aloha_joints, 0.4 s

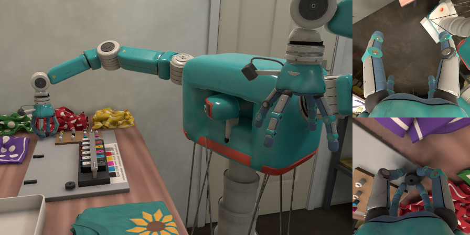R joints 77 82 -102 57 -61 67 -73, 462 -646 32, 1 1 -100, -56 -83 -1, 35, tips 0 -24 123, 24 0 123, 0 24 123, -24 0 123. L joints 100 95 -61 124 -57 104 -32, 317 333 301, 1 1 -100, 0 -100 -1, 126, tips 0 73 123, 73 0 123, 0 -73 123, -73 0 123. Torso joints 381. Base. Camera 817 598 488, -62 -73 -30, -77 64 3
[1.747, 1.650, -1.073, 2.172, -0.994, 1.808, -0.565, 1.00, 0.000, 0.073, 0.123, 0.073, 0.000, 0.123, 0.000, -0.073, 0.123, -0.073, 0.000, 0.123, 1.340, 1.427, -1.789, 0.990, -1.070, 1.177, -1.268, 0.28, 0.000, -0.024, 0.123, 0.024, 0.000, 0.123, 0.000, 0.024, 0.123, -0.024, 0.000, 0.123, 0.381, 0.000, 0.000, 0.000]

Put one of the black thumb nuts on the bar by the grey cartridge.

[1.747, 1.649, -1.073, 2.172, -0.994, 1.808, -0.565, 1.00, 0.000, 0.073, 0.123, 0.073, 0.000, 0.123, 0.000, -0.073, 0.123, -0.073, 0.000, 0.123, 1.337, 1.427, -1.789, 0.991, -1.070, 1.173, -1.268, 0.08, 0.000, -0.015, 0.123, 0.016, 0.000, 0.123, 0.000, 0.017, 0.123, -0.017, 0.000, 0.123, 0.381, 0.000, 0.000, 0.000]
